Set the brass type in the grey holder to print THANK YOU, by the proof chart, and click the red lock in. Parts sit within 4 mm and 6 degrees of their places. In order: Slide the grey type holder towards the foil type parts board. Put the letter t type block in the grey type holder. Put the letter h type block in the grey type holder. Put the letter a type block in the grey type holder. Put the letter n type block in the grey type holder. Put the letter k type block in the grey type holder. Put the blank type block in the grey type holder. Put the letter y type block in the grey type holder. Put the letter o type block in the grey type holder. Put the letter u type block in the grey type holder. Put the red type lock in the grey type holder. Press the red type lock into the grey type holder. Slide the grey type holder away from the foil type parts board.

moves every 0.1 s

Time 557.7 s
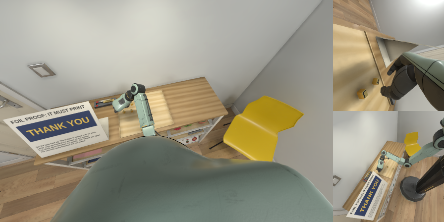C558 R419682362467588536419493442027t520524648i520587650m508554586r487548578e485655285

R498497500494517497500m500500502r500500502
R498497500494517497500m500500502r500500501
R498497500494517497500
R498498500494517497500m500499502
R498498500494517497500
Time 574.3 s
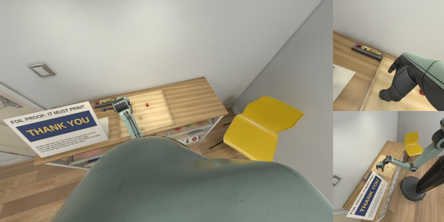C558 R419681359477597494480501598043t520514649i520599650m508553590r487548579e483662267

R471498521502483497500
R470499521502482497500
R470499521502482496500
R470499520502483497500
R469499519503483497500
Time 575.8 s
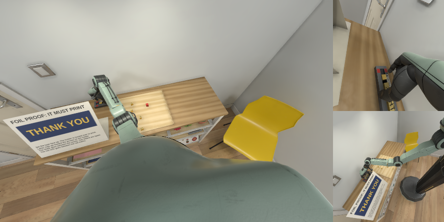C558 R373683381500600499407501537043t520514649i520599650m508553590r487548579e452628305

R494513490501495500500
R498510493
hold
R500500499
hold
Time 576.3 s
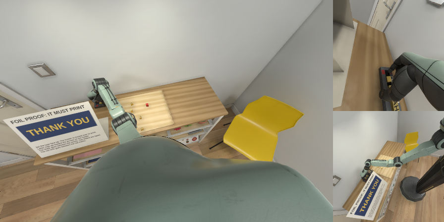C558 R371687379500600500405500532043t520514649i520599650m508553590r487548579e452629304

R500501499
R500505500
R501509500
R501509500
R501508501
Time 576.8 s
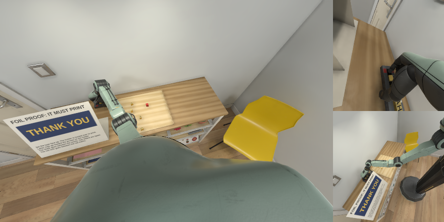C558 R371690378500600500405500532043t520514649i520599650m508553590r487548579e452629304

R501506501
R502503501
R505501501
R507501502
R508500502
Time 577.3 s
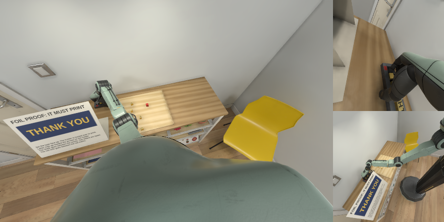C558 R374692379500600500405500532043t520514649i520599650m508553590r487548579e453630304

R508500502
R506500502
R504499501i499499500
Ri499499499
R501500500
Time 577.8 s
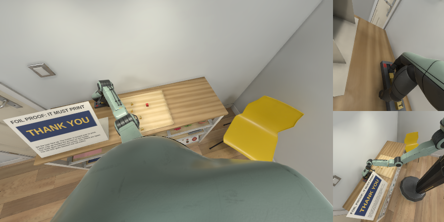C558 R376692380500600500405500532043t520514649i519599650m508553590r487548579e455631304

hold
Ri500499500
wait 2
R501500501
hold
R501498500
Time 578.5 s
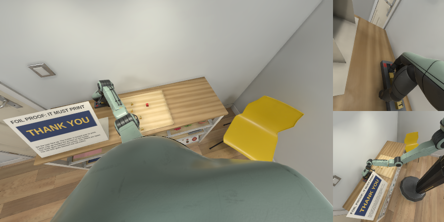C558 R376692380500600500405500532044t520514649i519599650m508553590r487548579e455631304

R501497500i500498501
R501497500
R501497500
R501496500i500497500
R501496501
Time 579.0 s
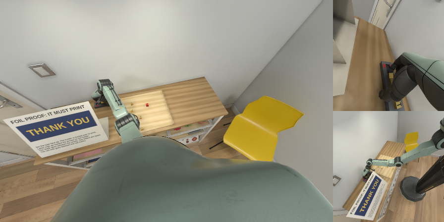C558 R376690380500600500405500532044t520514649i520600651m508553590r487548579e455632304

R502497501
R502497501i500497499
R503497501
R504498501i500496499
R504499500
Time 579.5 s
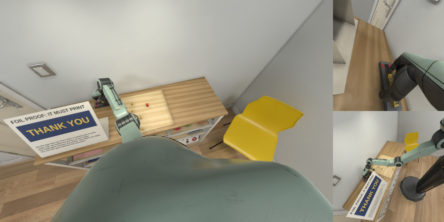C558 R377688380500600500405500532043t520514649i520599650m508553590r487548579e456632304

R504499501
R504499501
R505500501
R506501502
R506500502i499496501
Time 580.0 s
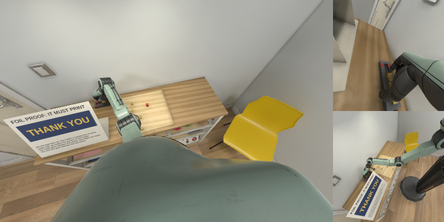C558 R379687381500600500405500532044t520514649i520600649m508553590r487548579e457633304

R505498501
R502496501
R498491500
R495487499i500501500
R497490499i500502500
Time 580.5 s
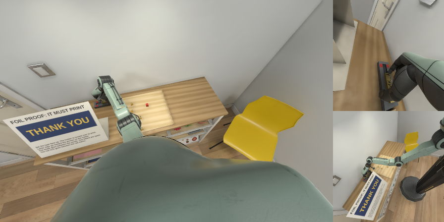C558 R379683381500600500405500533042t520514649i519596650m508553590r487548579e457632304

hold
R500500500
hold
R500499500t500502500i501499500
R502494499500502500500t500505500i501495500
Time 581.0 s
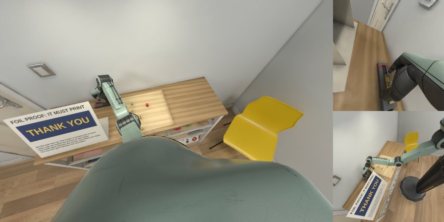C558 R379682381500600500405500532042t520514649i519598650m508553590r487548579e457632304

R505488497499504501500t500508500i500492500
R508487495498508501500t500505500i500495500
R511487493498512501500t500504500i500495500
R514490490497514501500t500504500
R516491489496516502500
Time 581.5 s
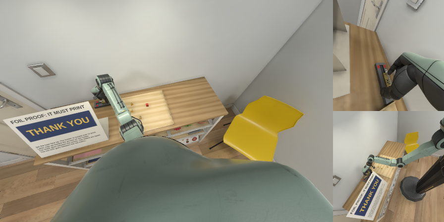C558 R384676377498600497413500549030t520522649i520589650m508553590r487548579e460639299

R518492489496517502500t500503499i500495499m500500499r500500499
R518494489497517502500t500501500i500499500m500499500r500500501
R518495489497517502500r500500501
R518496488497517502500m500500501
R517497488497517502500
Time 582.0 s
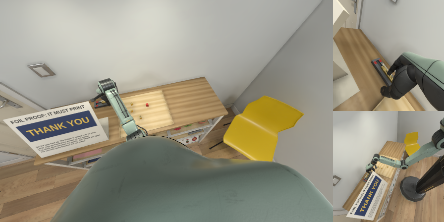C558 R394672371491599493434499575026t520524649i520588650m508552589r487548580e467648289

R517498488497517502500
R518498488497517503500
R518498488497517503500
R518498488498517503500
R517499488498517503500
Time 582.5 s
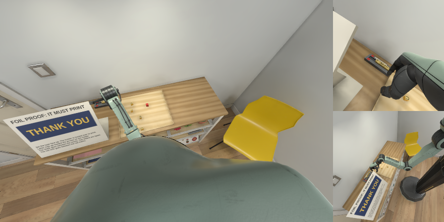C558 R404671364482598493463500593027t520524649i520588650m508552590r487548580e473655279

R517500487498517503500
R518500487499517503500
R518500487499516503500
R518500487499516503500
R518500487499517504500
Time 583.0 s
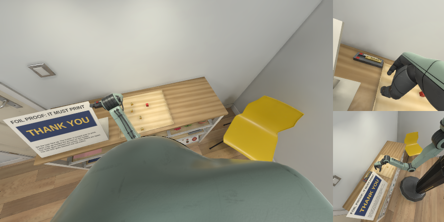C558 R413670357473596498495500600027t520524649i520588650m508552590r487548580e478660268

R518501486500517504500
R518501486500517503500
R518502486500517503500
R518502486501517503500
R518502486501517503500
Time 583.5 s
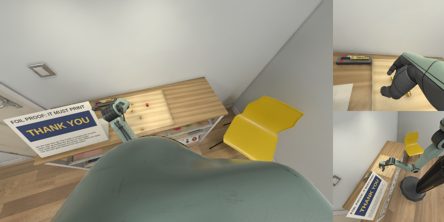C558 R423671350467594510528500596027t520524649i520588650m508552590r487548580e485664258

R517502486501517504500
R517503486501517503500
R518504486501517503500
R518503486502517503500
R518504485502517503500
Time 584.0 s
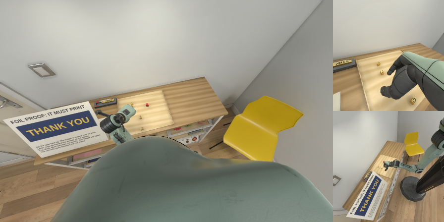C558 R433672342466591524558501581027t520524649i520588650m508552590r487548580e491666249

R518504485502517503500
R518505485502517502500
R517506485502517502500
R518507485502517502500
R518508484503517502500
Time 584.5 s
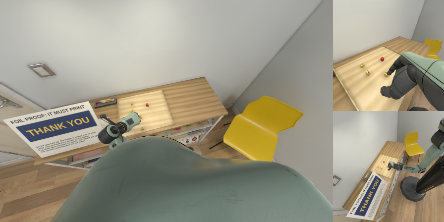C558 R444675334471587539582501558027t520524649i520588650m508552590r487548580e496666243

R519510483503517502500
R520512484503517502500
R520515484502515501500
R517517486501511500500
R513518490501506500500
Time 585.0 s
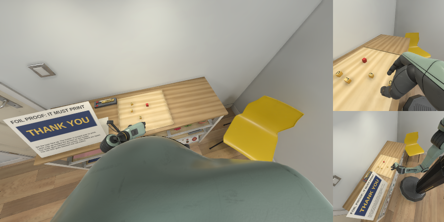C558 R455682326482584551595501532027t520524649i520588650m508552590r487548580e503666237

R508517495
R504511497
R501503499499500500500
R499500500
hold
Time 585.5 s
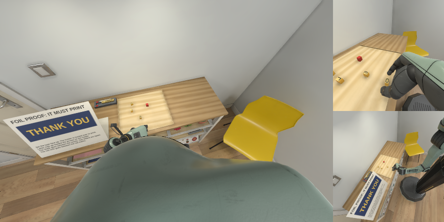C558 R457687324483584552595501530027t520524649i520588650m508552590r487548580e506666235

R500501500t500503500i500497500
R504505502t500506500i500494500
R507509503i500493500
R505510502t500505500i500493500
R503510501t500505500i501493500
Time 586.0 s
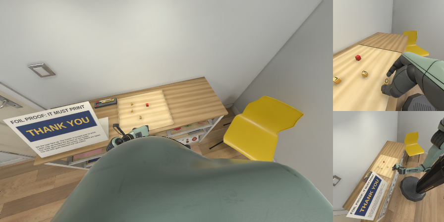C558 R459690325483584551595501530017t520530649i520581651m508552590r487548580e508666234

R501508501t500505500i501493500
R500505500t500505500i501493500
R500503500500499500500t500505500i501493500
Rt500505500i501493500
Rt500502499i500496499r500500499
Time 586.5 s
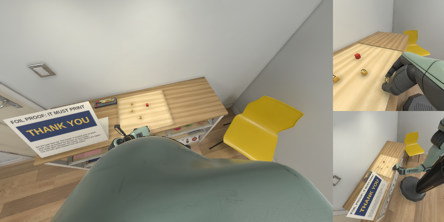C558 R459693325482584552595501531007t520536649i522572651m508552590r487548580e509666233

Rt500506498i501493497m500500497r500500497
R500500500t500507498m500499496r500500496
R500496500t500509498i501492498m500500496r500500496
R500490500m500500496r500500497
R500485500m500500496r500500497
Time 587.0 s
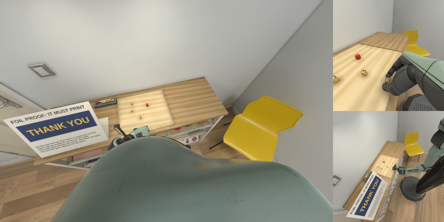C558 R459691325482584551595501531006t519537649i521571651m508552585r487549575e509666233

R498480501t501508498m500500496r500500497
R488475508500494500500m500500496r500501497
R478471516500488501500
R472477520499485501500m500501497r500501498
R468484522499483502500
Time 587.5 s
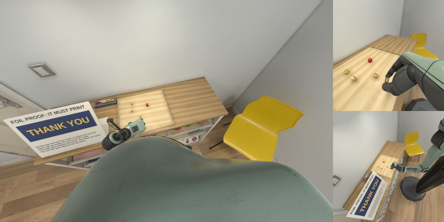C558 R451678331474584547589503545006t519537649i521571651m508553579r487550571e502666238

R467488523500482502500r500501498
R467491523500483502500
R467494524499483502500
R467495524499482501500
R466496524499482501500
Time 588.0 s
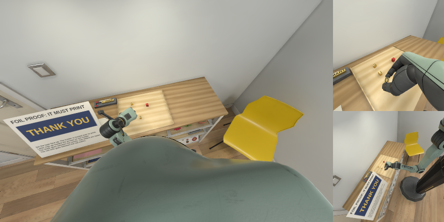C558 R431673344458584533569506572007t519537649i521571651m508554578r487551569e492666247

R466497524499482502500
R465498524499482502500
R465499525499483501500
R464500525499483501500
R464500525498483502500
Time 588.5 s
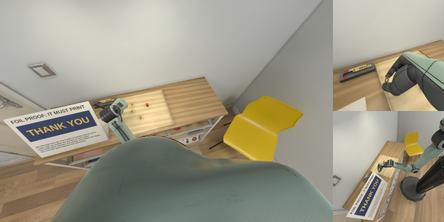C558 R411672357448584515541509591007t519537649i521571651m508554578r487551569e481663261

R464501525498482501500
R463502526499482501500
R463503526499484501500
R465504524499485501500
R467505522499486501500
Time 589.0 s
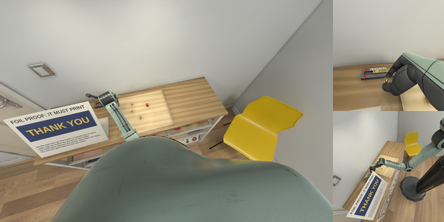C558 R391673370446584495510512599007t519537649i521571651m508554578r487551569e471655278

R470506520499487501500
R472507519499488500500t502508498
R474508517499490500500
R476509516499492500500
R478510514499493500500
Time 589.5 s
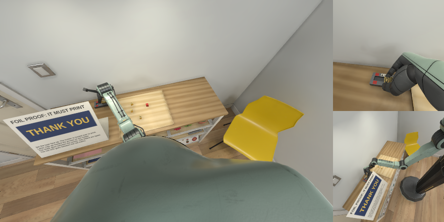C558 R376677380449584481488515598007t520537649i521571651m508554578r487551569e462644292

R481511511500495501500
R485512509500497501500
R490514506
R494513503500500500500
R498509501
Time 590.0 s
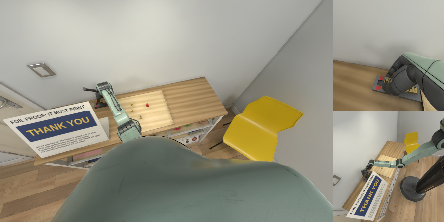C558 R368683384450583477482515597007t520537649i521571651m508554578r487551569e457637299

hold
hold
R500500499
hold
hold
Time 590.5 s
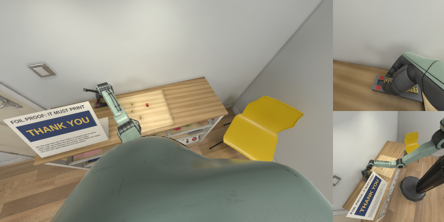C558 R368684384450583478482515597007t520537649i521571651m508554578r487551569e457637299

R500505501
R500509502501500500500
R500509501
R501508500
R501506500
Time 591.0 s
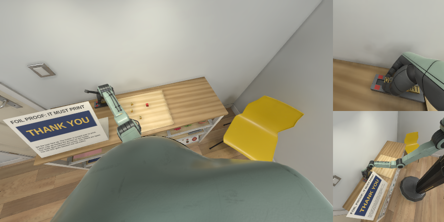C558 R368688385450584478482514597007t520537649i521571651m508554578r487551569e457637299

R500503500
R500501501
R500500501
R500500501502500501500
R500500500504500502500
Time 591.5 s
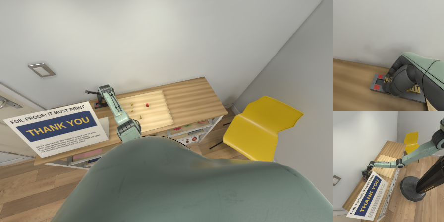C558 R368689385449584479482513597007t520536649i521571651m508554578r487551569e457637298

R501501499505500502500
R502502498506500502500
R503501498507500502500
R502501498506500501500
R501501499504500501500
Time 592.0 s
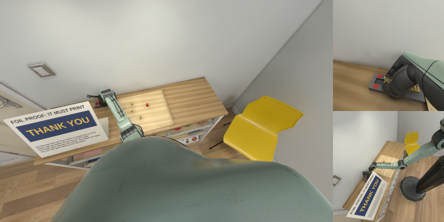C558 R369690385447584489481502598007t520536649i521571651m508554578r487551569e460643293

hold
hold
R500500500
Rt500506499i501494498
Rt500502500i500498500
Rt500499500i500501500
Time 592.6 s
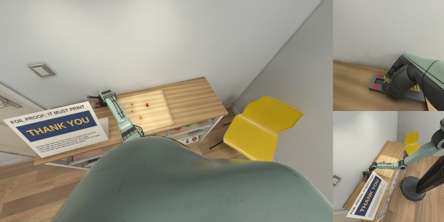C558 R369690385446584490481500598007t521536649i521571651m508554578r487551569e460644292

hold
Rt500499500
Rt500499500i500501500
Rt500496500i500503500
Rt500492500i499508499m500500502r500499503
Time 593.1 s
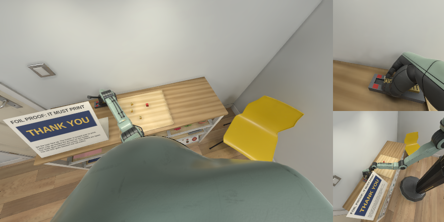C558 R369690385446584490481500598011t521534649i521574651m508554578r487551569e460644292

Rt499489499i498511499m500498505r500499506
Rt499490499m500500504r500498507
Rt499496500m500500503r500499506
Rt500501500m500500503r500499504
Rt500503501m500500503r500500503
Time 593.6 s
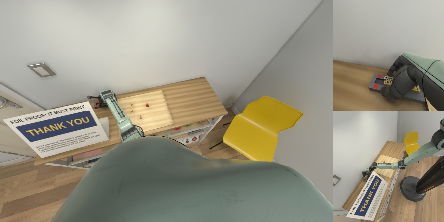C558 R369690385446584490481500598026t520524648i520585650m508553584r487548578e461644292

Rt500504500m500500503
R500499500m500500503
R500498500m500500503
R500497500m500500503
R500494500
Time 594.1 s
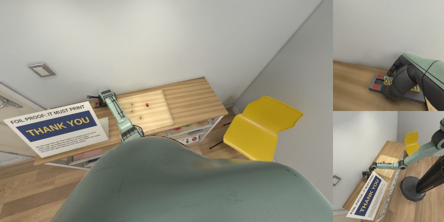C558 R369689385446584490481500598022t520527649i520585650m508552588r487548580e461644292

R502490500
R513485499499498500500
R527483498499496501500
R540486498499495502500
R550492498499493501500
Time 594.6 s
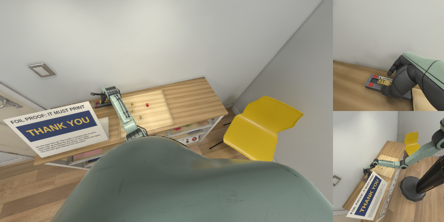C558 R380682384446583487477501597022t520527649i520585650m508552589r487548580e467647291

R553495498499492501500
R552498497499493502500
R552500497498493502500
R553502497498493501500
R553504498499493501500
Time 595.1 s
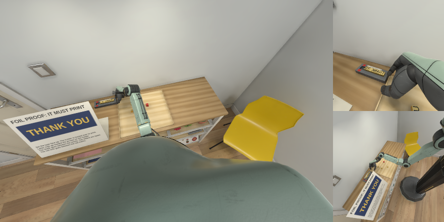C558 R409680382446581479465501594022t520527649i520585650m508552589r487548580e482653288

R552506498499493501500
R547508498498494501500
R539509498498495501500
R528512498
R518513499
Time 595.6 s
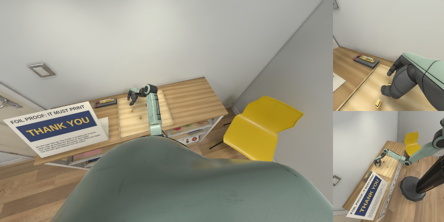C558 R432685381446580472456502590022t520527649i520585650m508552589r487548580e492655287

R508509499500499499500
hold
hold
hold
R498504503t499503500i500496500
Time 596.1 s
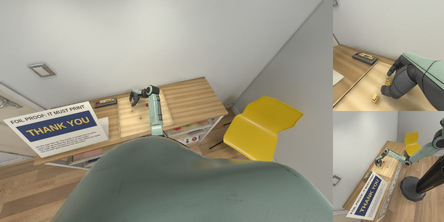C558 R434687381447580472456502590022t520527649i520585650m508552589r487548580e493655287

R497509506t500504500i501494500
R497511506t500504500i501494500
R498510504t500504500i501494500
R499508501t500504500i501495500
R500506500i500494500
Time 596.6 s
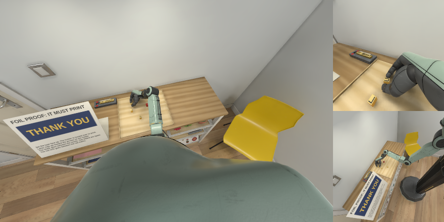C558 R433693383447580472455502589011t520534649i521576650m508552589r487548580e492654288

Rt499504500i500495500
Rt499504500i500494500
Rt500504500i501494500
Rt500504500i501494500
Rt500501500i500497500
